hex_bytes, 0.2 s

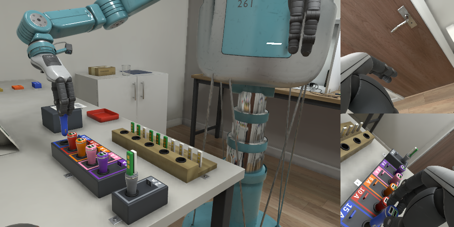R -263 181 621, 2 100 -1, 66 -2 -75, 13, tips 15 33 124, 25 62 125, 6 61 125. L 207 3 437, 0 100 0, 39 0 92, 96, tips 15 12 123, 21 -106 124, 4 -106 125. Base. Camera 313, 1 28 96, 100 -4 0

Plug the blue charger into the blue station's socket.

7F57F3865800800800FFF800800800800800800800800800800800800800800800000800800800800800800800800800800800800
